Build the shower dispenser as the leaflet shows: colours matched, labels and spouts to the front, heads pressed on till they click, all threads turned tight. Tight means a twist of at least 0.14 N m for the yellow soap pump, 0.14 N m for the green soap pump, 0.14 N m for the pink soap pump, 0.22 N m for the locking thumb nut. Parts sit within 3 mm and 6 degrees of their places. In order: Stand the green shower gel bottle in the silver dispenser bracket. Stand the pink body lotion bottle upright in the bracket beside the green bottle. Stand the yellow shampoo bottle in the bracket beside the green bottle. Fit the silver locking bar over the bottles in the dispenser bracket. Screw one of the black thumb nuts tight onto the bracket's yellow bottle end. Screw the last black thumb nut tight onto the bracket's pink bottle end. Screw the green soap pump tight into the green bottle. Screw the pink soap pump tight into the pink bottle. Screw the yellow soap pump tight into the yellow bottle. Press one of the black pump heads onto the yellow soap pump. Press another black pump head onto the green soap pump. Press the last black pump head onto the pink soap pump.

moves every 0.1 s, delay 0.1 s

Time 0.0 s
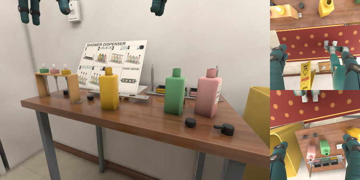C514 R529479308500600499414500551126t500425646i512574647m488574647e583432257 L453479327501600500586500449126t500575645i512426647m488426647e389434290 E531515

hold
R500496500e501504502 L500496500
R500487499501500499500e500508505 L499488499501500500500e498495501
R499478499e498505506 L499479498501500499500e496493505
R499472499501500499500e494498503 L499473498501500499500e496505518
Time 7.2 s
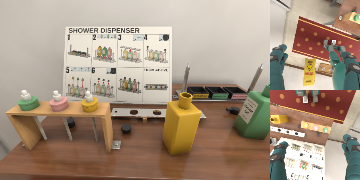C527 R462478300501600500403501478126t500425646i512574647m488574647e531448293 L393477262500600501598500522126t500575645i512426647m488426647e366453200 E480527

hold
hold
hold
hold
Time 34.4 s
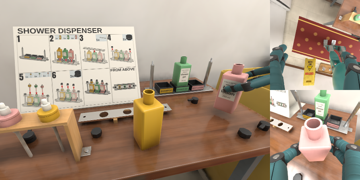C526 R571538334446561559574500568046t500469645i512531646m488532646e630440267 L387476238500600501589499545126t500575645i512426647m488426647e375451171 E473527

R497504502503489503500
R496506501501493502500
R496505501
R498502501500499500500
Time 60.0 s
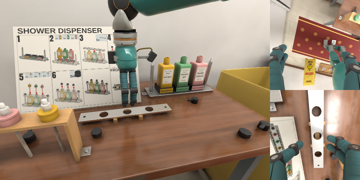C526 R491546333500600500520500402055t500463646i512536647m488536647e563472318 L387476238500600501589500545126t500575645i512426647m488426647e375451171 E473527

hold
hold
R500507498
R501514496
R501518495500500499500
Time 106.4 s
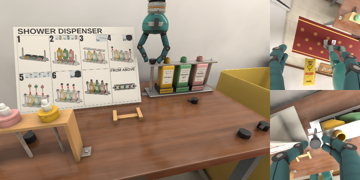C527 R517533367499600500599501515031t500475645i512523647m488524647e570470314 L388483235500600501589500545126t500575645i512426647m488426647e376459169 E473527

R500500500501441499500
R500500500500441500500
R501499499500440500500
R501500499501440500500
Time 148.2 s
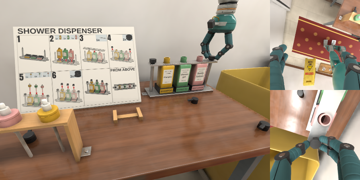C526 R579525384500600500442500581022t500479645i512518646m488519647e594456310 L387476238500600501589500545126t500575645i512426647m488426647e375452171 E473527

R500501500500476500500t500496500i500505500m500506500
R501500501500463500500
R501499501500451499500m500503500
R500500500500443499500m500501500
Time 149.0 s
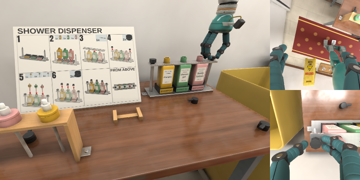C526 R580525384500600500411500455032t500475645i512524646m488524647e594459311 L387476238500600501589500545126t500575645i512426647m488426647e375452171 E473527

R499500500501440500500
R500500500500440499500
R500500500500440499500
R499500501500441499500
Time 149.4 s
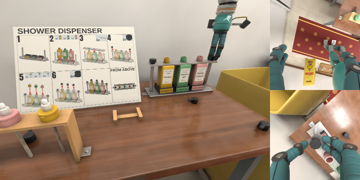C526 R579525384500600500491500400032t500475645i512524646m488524647e594459311 L386476238500600501589500545126t500575645i512426647m488426647e375452171 E473527

R499500500500441499500
R499501500500440500500e500498500
R500500500500440500500
R500499500500440499500
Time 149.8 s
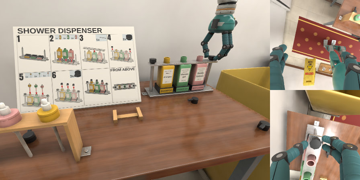C526 R579525384500600500564500423032t500475645i512524646m488524647e594459311 L387476238500600501589500545126t500575645i512426647m488426647e375452171 E473527

R500499499500440499500
R500501499500441500500
R500501500500441500500
R500500500500441500500
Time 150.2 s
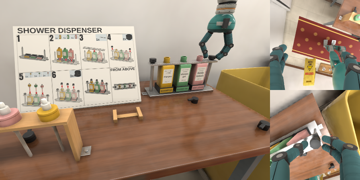C526 R579525384501600500600499501032t500475645i512524646m488524647e594460311 L387475238500600501589500545126t500575645i512426647m488426647e375451171 E473527

R500500499500440500500
R500500499501440499500
R500500500501441499500
R501500500500445499500
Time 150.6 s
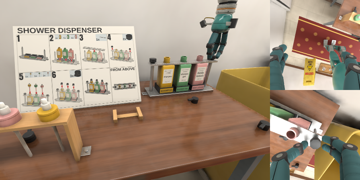C526 R579525384501600501562499579032t500475645i512524646m488524647e595460310 L387475238500600501589500545126t500575645i512426647m488426647e375451171 E473527

R500500500499453500500
R500500500500468500500
R500500500500485500500
R501500500
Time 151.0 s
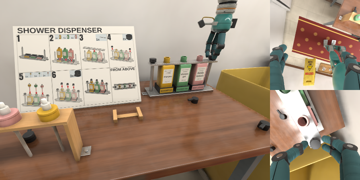C526 R579525383500600500517500599032t500475645i512524646m488524647e595461310 L387476238500600501589499545126t500575645i512426647m488426647e375451171 E473527

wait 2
Rt500505500i500496500m500494500
hold
Rt500505500i500496500
Rt500505500i500496500m500494499
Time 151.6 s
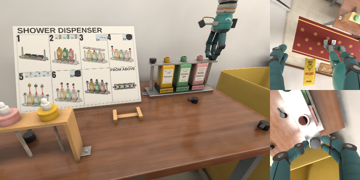C526 R579525384500600500517500599024t500479646i512521646m488520647e595461310 L387476238500600501589500545126t500575645i512426647m488426647e375451171 E473527

Rt500499500i500496500m500494500
Rt500499500i500496501m500499500
Rt500504499i500499500m500497499
Rt500513496i500495498m500493497
Rt500519493i500490495m500488495
Rt500515494i500491496m500490496
R500500500500507500500t500514495i500491497m500489496
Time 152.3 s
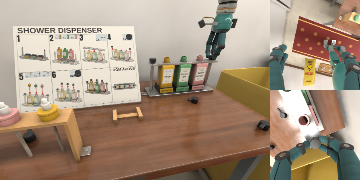C526 R579525383500600500517500599019t500481645i512517646m488517647e595461310 L387476238500600501589499545126t500575645i512426647m488426647e375451171 E473527

R500500500500519500500
R500500501500533500500
R500500501500546500500e498496500
R500500501500553500500
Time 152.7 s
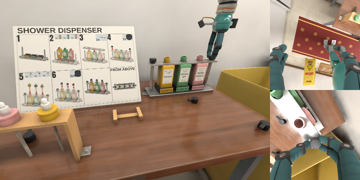C526 R579525383501600500551500586019t500481645i512517646m488517647e595460311 L387475238500600501589500545126t500575645i512426647m488426647e375451171 E473527

R500500501500555501500t500516494i500490497m500488496
R500500501500556501500t500517493i500489496m500486495
R500500501500555500500t500519492i500488495m500485494
R500500501500555500500
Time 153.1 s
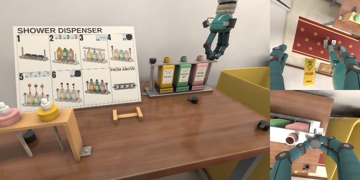C526 R579525384500600500598500521018t500481645i512517646m488517647e594460311 L387476238500600501589500545126t500575645i512426647m488426647e375451171 E473527

R500500501500555500500
R500500501500556500500i500488496
R500500501500555501500
R501500501500555501500
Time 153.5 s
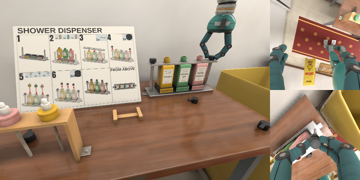C526 R579525384501600500582499443018t500482645i512517646m488517647e594460311 L387476238500600501589499545126t500575645i512426647m488426647e375451171 E473527

R501500500500555500500
R501500500500555500500
R501501500500555501500t500516493i500490496m500487495e499496500
R501500500500551501500t500513495i500492497m500489496
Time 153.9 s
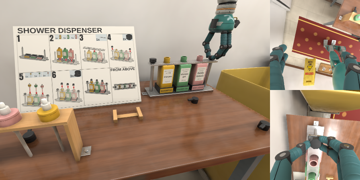C526 R579525384500600500514500401018t500482645i512517646m488517646e594459311 L387476238500600501589500545126t500575645i512426647m488426647e375451171 E473527

R501500500500543500500
R500501500500530500500
R500500500500514500500
hold
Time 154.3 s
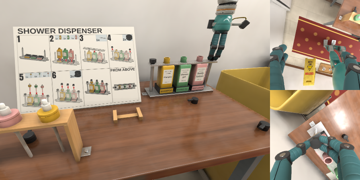C526 R579526384500600501460501408018t500482645i512517646m488517647e594459311 L387476238500600501589499545126t500575645i512426647m488426647e375452171 E473527

Rt500514495i500490497m500488496
Rt500516493i500489496m500487495
R500500500500507500500t500524489i500483493m500480492
R501500500500519500500t500528485i500479491m500477489
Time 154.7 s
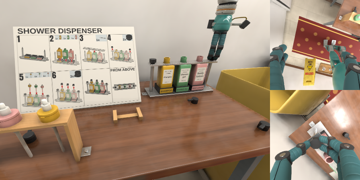C526 R579525384500600500456501410018t500482645i512517646m488517647e594459311 L387476238500600501589499545126t500575645i512426647m488426647e375452171 E473527

R501500500500532500500t500526487i500481492m500478491
R501500499500544501500t500520491i500486495m500483493
R500500499500550501500
R500500499499552501500
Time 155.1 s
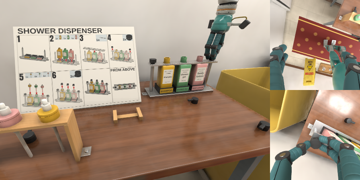C526 R580525384500600500409501460018t500482645i512517646m488517646e594458310 L387476238500600501589500545126t500575645i512426647m488426647e375452171 E473527

R500500499499550500500t500523490i500483494m500480492
R500500499500547500500t500526488i500481493m500478491
R500500500500540500500t500528485i500479491m500475489
R500501500500530501500i500481492
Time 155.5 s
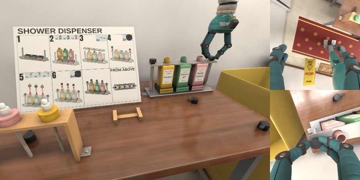C526 R580525383501600500401501517017t500483645i512516646m488518647e594458310 L387476238500600501589499545126t500575645i512426647m488426647e375452171 E473527

R500501501500522500500
R500501501500516500500t500527486
R501501502501510500500
Ri500484493m500473488
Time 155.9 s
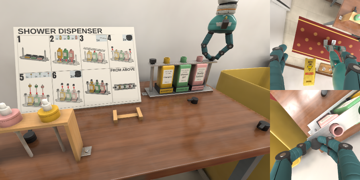C526 R579525383500600500408500540016t500483645i512514645m488519647e594458310 L386476238500600501589499545126t500575645i512426647m488426647e375452172 E473527

R501501503500502500500
hold
hold
hold
R501501503501497500500t500514494i500492497m500485495
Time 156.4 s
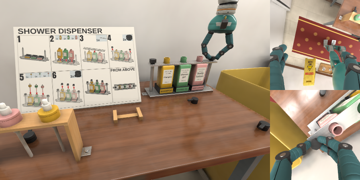C526 R579525383500600500409501541016t500483645i512513645m488519647e594458311 L387476238500600501589499545126t500575645i512426647m488426647e375452172 E473527

R501500503501495500500t500499500i500499500m500499500
Rt500499500i500501500m500501500
R501500502500499500500t500498500i500503500m500503500
Rt500498500i500504500m500504500
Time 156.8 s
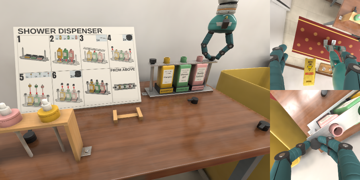C526 R579525383500600500407500537020t500480645i512515646m488520647e594458310 L386476238500600501589499545126t500575645i512426647m488426647e375452171 E473527

Rt500495500i500507500m500505500
Rt500494500i500508500
Rt500496500i500508500m500502499
R500499500t500496500m500502499
